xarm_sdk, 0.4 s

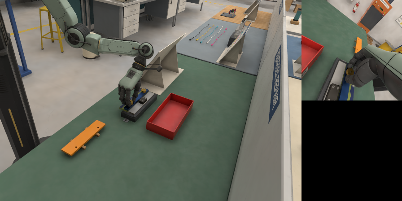R 443 -353 75, 0 0 -100, -88 -47 0, 23, tips 20 33 149, 31 75 150, 8 74 150, -13 48 80. Base. Camera 118 -1179 712, 38 72 -57, 91 -41 10
arm.set_servo_cartesian([443.5, -352.8, 74.7, -179.9, -0.1, -61.8])
arm.set_gripper_position(167)
arm.move_thumb(19.7, 33.1, 148.7)
arm.move_index(31.0, 75.2, 149.6)
arm.move_middle(8.2, 74.5, 150.2)
arm.move_ring(-13.3, 48.0, 79.6)
base.move(0.0, 0.0, 0.0)

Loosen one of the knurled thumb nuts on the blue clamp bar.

arm.set_servo_cartesian([443.4, -352.7, 74.3, -179.9, 0.1, -32.0])
arm.set_gripper_position(46)
arm.move_thumb(19.7, 39.8, 147.2)
arm.move_index(30.1, 72.1, 149.2)
arm.move_middle(8.2, 70.7, 148.7)
arm.move_ring(-13.3, 48.0, 77.6)
base.move(0.1, 0.0, 0.0)
